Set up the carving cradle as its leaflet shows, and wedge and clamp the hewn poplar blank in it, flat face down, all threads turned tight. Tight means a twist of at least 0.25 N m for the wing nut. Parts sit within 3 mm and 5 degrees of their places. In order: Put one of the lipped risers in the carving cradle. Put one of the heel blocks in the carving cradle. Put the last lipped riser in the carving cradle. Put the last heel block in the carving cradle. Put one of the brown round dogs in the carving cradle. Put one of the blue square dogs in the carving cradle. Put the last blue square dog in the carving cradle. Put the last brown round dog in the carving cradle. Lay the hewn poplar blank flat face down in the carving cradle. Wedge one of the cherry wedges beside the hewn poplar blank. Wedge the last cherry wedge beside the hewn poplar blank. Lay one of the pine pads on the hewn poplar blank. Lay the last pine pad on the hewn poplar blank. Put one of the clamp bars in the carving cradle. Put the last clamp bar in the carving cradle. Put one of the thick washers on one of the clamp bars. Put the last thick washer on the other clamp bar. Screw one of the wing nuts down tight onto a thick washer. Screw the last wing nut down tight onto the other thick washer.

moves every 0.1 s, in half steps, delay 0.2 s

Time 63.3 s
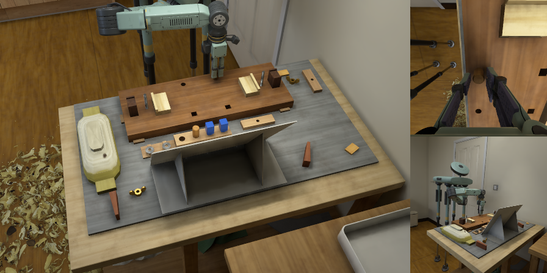C551 R512761538500600500527500404032e421705535

R509476403500504500500
R510482389498506501500
R510486385498506501500
R511488382498506501500
R511490382497506499500
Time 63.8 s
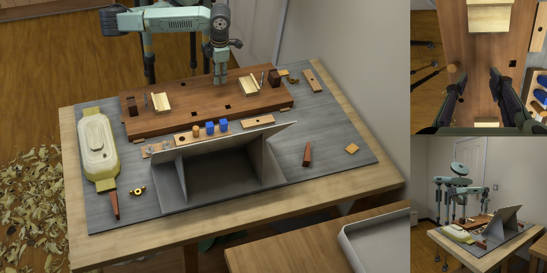C551 R513753519500600501524501403046e425704532

R509490383497506499500
R509492383498506501500
R510498391496506502500
R510508405
R507520430497502499500
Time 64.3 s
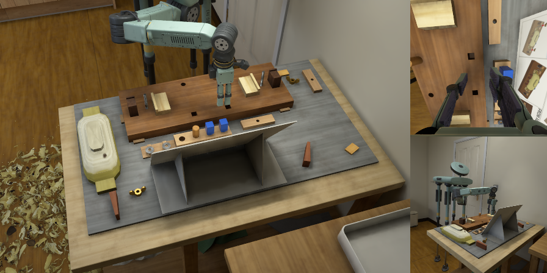C551 R516750489500600502519502402046e435706525

R504526453497502499500
R502520475
R501510493
hold
hold
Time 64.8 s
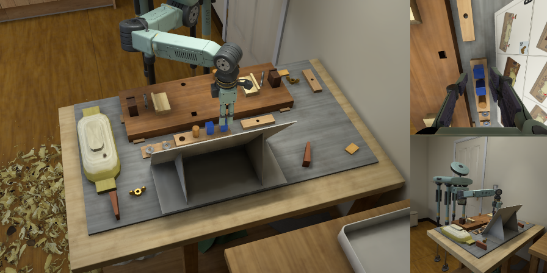C551 R517754472500600501517501401046e442709520

hold
hold
hold
R500510500500490500500
R500520500500482500500
R497532499500486500500
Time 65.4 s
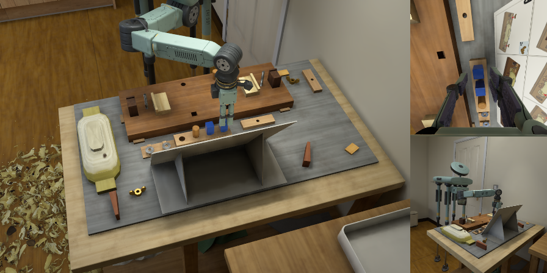C551 R517755472500600500517500401046e442709520

R498538501500492500500
R500536500
R500530500
R500518500
hold
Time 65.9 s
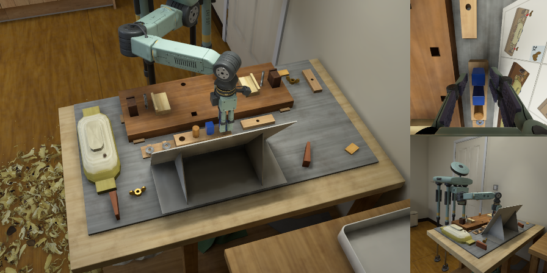C551 R517763472500600500526500403046e441713519

hold
R500498500500500500473
hold
R500500500
hold
hold
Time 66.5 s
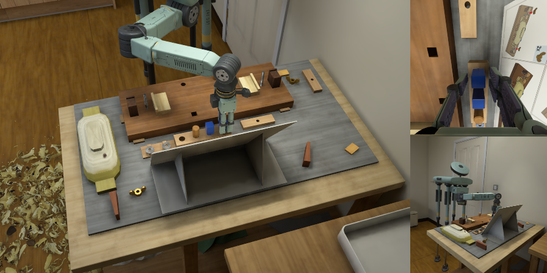C551 R517764472500600500526500403042e440714519

hold
hold
R500500500500500500491
hold
hold
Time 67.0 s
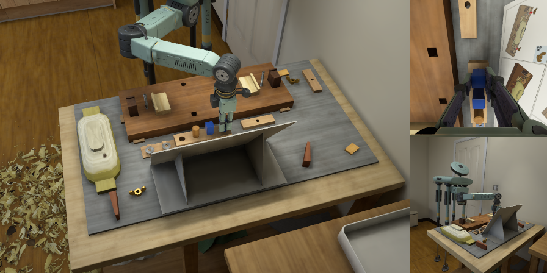C551 R517764472500600500526500403026e440714519

hold
hold
R500480500
R501462502
R502446510
R506444524
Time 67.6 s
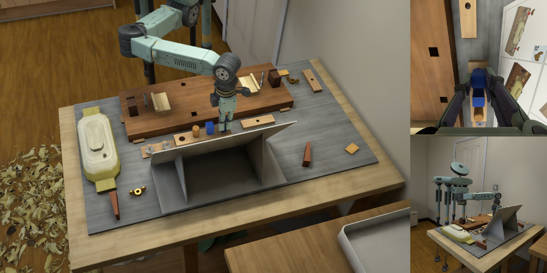C551 R517762472500600500526500403025e440713519

R510452554
R514466585
R515480598501498502500
R516492593
R512512569
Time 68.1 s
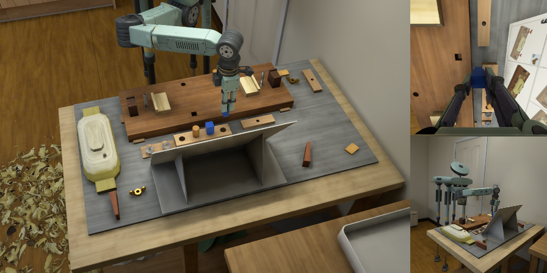C551 R519750485500600499526499404025e439706522

R507528543
R504526520
R500514506
hold
R500502500
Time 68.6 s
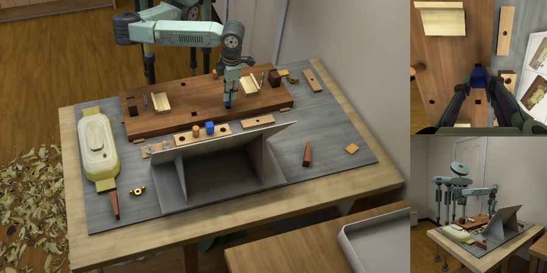C551 R522754498499600500527500404025e436706524

R500502500
hold
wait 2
R503502501
R503506501
R505508502
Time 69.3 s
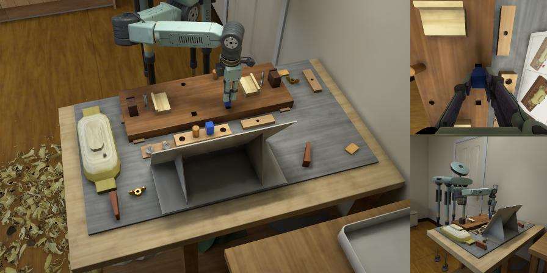C551 R522755499500600500527500404025e436706524

R505510502
R505510502
R503512501501500497500
R500512500
R498510501
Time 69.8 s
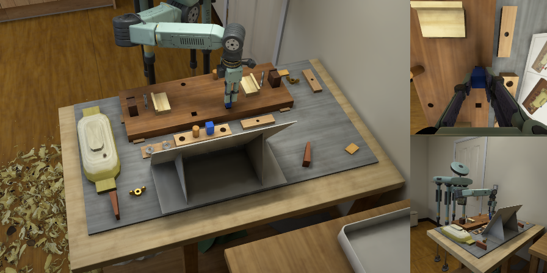C551 R523757499500600500527500404025e437707523

R500510500
R500512500
R500512500
R501512502500500500500
R500512500
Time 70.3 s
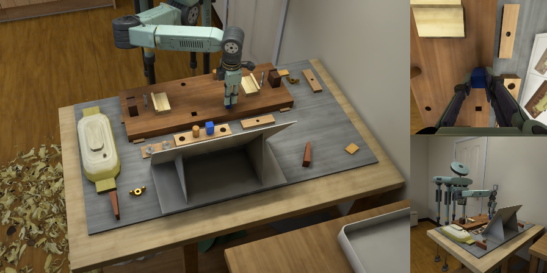C551 R523760499500600500527500404025e436708523

R500512500
R500510500
R501510502
R501510502
R500512500
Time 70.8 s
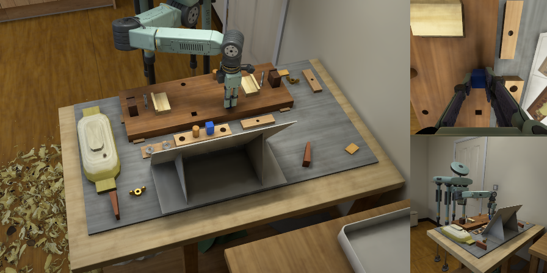C551 R523763499500600500527500404025e436710523

R500510500
hold
hold
R500500500
hold
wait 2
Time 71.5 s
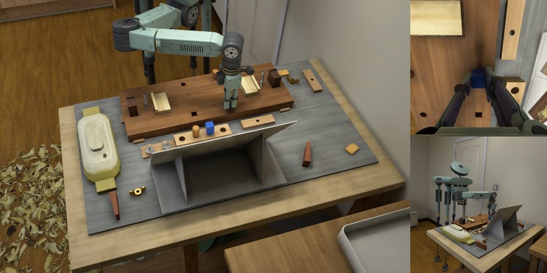C551 R523764499500600500527500404025e435711523

R500500500500500500510
R500500500500500500509
hold
hold
R500496500
R500482500
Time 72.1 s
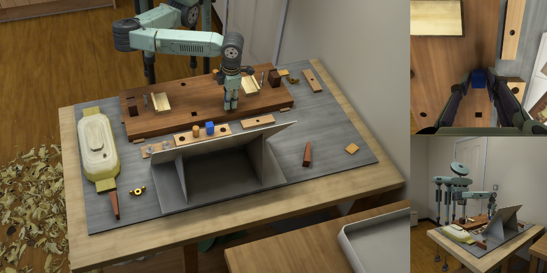C551 R523764499500600500527500404034e435711523

R499466498
R496456491
R487454475500498500512
R470460450
R458468427
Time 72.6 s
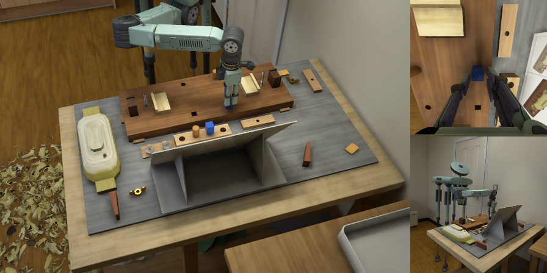C551 R522757498500600500527500404034e436708523

R451478414500498500500
R449484411
R449490415499498503500
R459502428
R473518451498498501500
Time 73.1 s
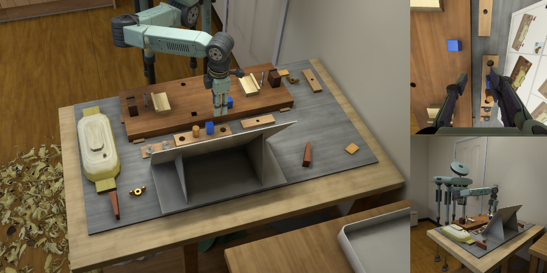C551 R512751480501600501529500404046e435708524

R484526472
R493520488
R498510496
R500504500
R500502500
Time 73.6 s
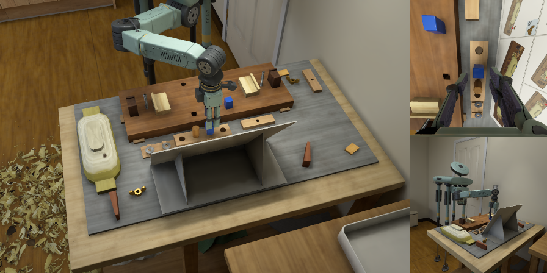C551 R505754469500600500530500405046e435710523

R500502500
hold
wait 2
R500512500500504500500
R501524502500508500500
R501534502
